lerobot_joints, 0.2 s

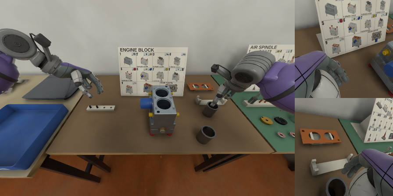R joints 96 67 -64 115 53 -94 90, 509 -331 925, -4 13 -99, 68 -73 -12, 74, tips 15 2 124, 24 91 125, 6 91 125, -10 41 66. L joints 95 66 -52 102 104 -78 38, 479 212 1001, -43 -51 -75, -90 22 37, 38, tips 15 -20 124, 24 -73 125, 6 -73 125, -10 -40 66. Torso joints 383. Base. Head 0 45. Camera 182 0 1265, 71 0 -71, 0 -100 0
{"right_j1.pos": 96.1, "right_j2.pos": 67.5, "right_j3.pos": -64.3, "right_j4.pos": 114.7, "right_j5.pos": 53.1, "right_j6.pos": -94.3, "right_j7.pos": 90.1, "right_grip.pos": 77, "right_thumb_x.pos": 15.1, "right_thumb_y.pos": 1.8, "right_thumb_z.pos": 124.4, "right_index_x.pos": 23.8, "right_index_y.pos": 90.9, "right_index_z.pos": 125.2, "right_middle_x.pos": 6.4, "right_middle_y.pos": 91.0, "right_middle_z.pos": 125.2, "right_ring_x.pos": -9.8, "right_ring_y.pos": 40.6, "right_ring_z.pos": 66.4, "left_j1.pos": 94.6, "left_j2.pos": 65.8, "left_j3.pos": -51.6, "left_j4.pos": 102.0, "left_j5.pos": 104.0, "left_j6.pos": -78.5, "left_j7.pos": 37.7, "left_grip.pos": 39, "left_thumb_x.pos": 15.1, "left_thumb_y.pos": -20.3, "left_thumb_z.pos": 124.3, "left_index_x.pos": 23.6, "left_index_y.pos": -73.2, "left_index_z.pos": 125.4, "left_middle_x.pos": 6.3, "left_middle_y.pos": -73.1, "left_middle_z.pos": 124.9, "left_ring_x.pos": -9.9, "left_ring_y.pos": -40.2, "left_ring_z.pos": 66.4, "t1.pos": 383.1, "forward.pos": 0.0, "left.pos": 0.0, "turn_left.pos": 0.0, "pan.pos": 0.0, "tilt.pos": 45.0}

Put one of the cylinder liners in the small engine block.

{"right_j1.pos": 96.0, "right_j2.pos": 67.1, "right_j3.pos": -65.9, "right_j4.pos": 115.4, "right_j5.pos": 46.6, "right_j6.pos": -95.1, "right_j7.pos": 88.5, "right_grip.pos": 77, "right_thumb_x.pos": 15.2, "right_thumb_y.pos": 1.9, "right_thumb_z.pos": 124.4, "right_index_x.pos": 23.7, "right_index_y.pos": 91.0, "right_index_z.pos": 125.2, "right_middle_x.pos": 6.3, "right_middle_y.pos": 91.2, "right_middle_z.pos": 125.2, "right_ring_x.pos": -9.8, "right_ring_y.pos": 40.6, "right_ring_z.pos": 66.5, "left_j1.pos": 96.2, "left_j2.pos": 65.6, "left_j3.pos": -50.6, "left_j4.pos": 100.4, "left_j5.pos": 102.1, "left_j6.pos": -80.6, "left_j7.pos": 28.8, "left_grip.pos": 40, "left_thumb_x.pos": 15.2, "left_thumb_y.pos": -20.8, "left_thumb_z.pos": 124.2, "left_index_x.pos": 23.6, "left_index_y.pos": -72.6, "left_index_z.pos": 125.4, "left_middle_x.pos": 6.4, "left_middle_y.pos": -73.2, "left_middle_z.pos": 124.9, "left_ring_x.pos": -9.9, "left_ring_y.pos": -40.2, "left_ring_z.pos": 66.5, "t1.pos": 383.0, "forward.pos": 0.0, "left.pos": 0.0, "turn_left.pos": 0.0, "pan.pos": 0.0, "tilt.pos": 44.9}
